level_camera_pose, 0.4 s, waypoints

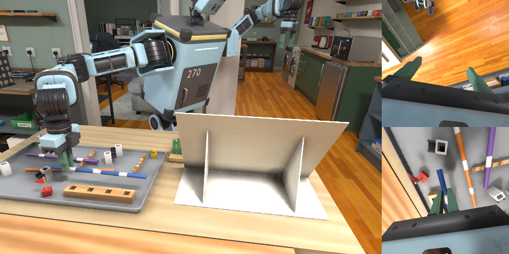R -371 408 630, 0 100 0, 15 0 99, 11. L 525 109 1402, 0 100 0, 68 0 73, 110. Base. Camera 1339, 0 40 92, 100 -1 0
R407602408500600500515500599011 L631527600500600500568500573110 B500500500

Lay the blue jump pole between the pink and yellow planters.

R421576430500600500515500599000
